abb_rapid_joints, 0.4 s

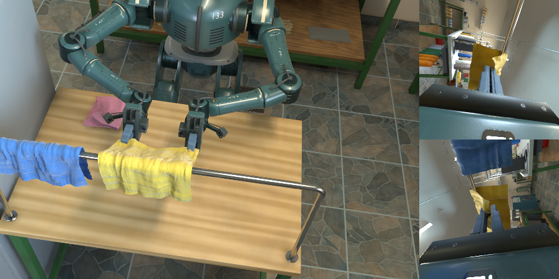R joints 91 35 -99 96 -22 -65 17, 677 -140 1118, 96 -1 26, 26 0 -96, 10. L joints 85 20 -92 89 -22 -70 9, 674 42 1115, 97 -1 26, -26 0 97, 2. Torso joints 334. Base. Camera 1474 107 2210, -61 -1 -79, -11 99 7
T_ROB_R: MoveAbsJ [90.6,34.7,-99.0,95.9,-21.7,-65.4,17.1], vmax, fine, tool0;
T_ROB_R: g_MoveTo 10.1;
T_ROB_L: MoveAbsJ [84.8,20.1,-91.6,88.9,-22.1,-70.1,9.2], vmax, fine, tool0;
T_ROB_L: g_MoveTo 1.9;
Set_torso [334.1];
Set_base [0.0,0.0,0.0];

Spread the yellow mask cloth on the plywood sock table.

T_ROB_R: MoveAbsJ [95.7,38.9,-96.7,107.2,-6.3,-69.1,7.4], vmax, fine, tool0;
T_ROB_R: g_MoveTo 5.8;
T_ROB_L: MoveAbsJ [88.9,23.1,-89.0,100.1,-7.9,-76.3,0.6], vmax, fine, tool0;
T_ROB_L: g_MoveTo 0.5;
Set_torso [333.1];
Set_base [0.0,0.1,0.0];
